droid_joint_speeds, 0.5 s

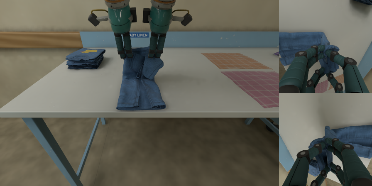R joints 112 29 -117 68 -77 45 62, 636 -49 927, 40 5 -92, -92 4 -39, 0, tips 0 -8 146, 12 7 147, -12 10 146. L joints 102 33 -97 70 -94 56 64, 629 42 929, 39 -7 -92, 92 2 39, 0, tips 0 8 143, 12 -8 145, -12 -9 146. Torso joints 483. Base. Head 0 34. Camera 197 0 1057, 83 0 -56, 0 -100 0

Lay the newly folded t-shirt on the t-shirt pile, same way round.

[0.20, 0.06, -0.30, 0.75, -0.79, -0.28, 1.13, 1.00, 0.000, 0.000, 0.000, 0.000, 0.000, 0.000, 0.000, 0.000, 0.000, 0.01, 0.16, -0.17, 0.72, -0.61, -0.06, 0.84, 1.00, 0.000, -0.002, -0.001, 0.000, 0.000, 0.000, 0.000, 0.000, 0.000, -0.001, 0.000, 0.000, 0.000, 0.00, 0.00]
